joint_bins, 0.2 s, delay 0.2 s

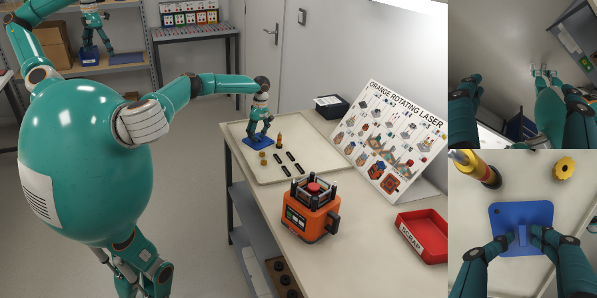R joints 100 -5 116 61 88 81 -18, 575 -279 29, -4 0 -100, -95 32 4, 24, tips 0 -21 146, 12 20 146, -12 20 147. L joints 129 94 -79 114 -51 111 -36, 300 300 391, 0 0 -100, 0 -100 0, 126, tips 0 75 145, 12 -74 147, -12 -74 147. Torso joints 484. Base. Camera -486 -869 772, 67 49 -55, 57 -82 -3

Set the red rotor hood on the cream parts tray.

136 127 126 147 127 134 134 73 128 127 128 128 129 128 128 129 128 128 128 128 128 128 128 128 255 128 128 128 128 128 128 128 128 128 128 128 128 128
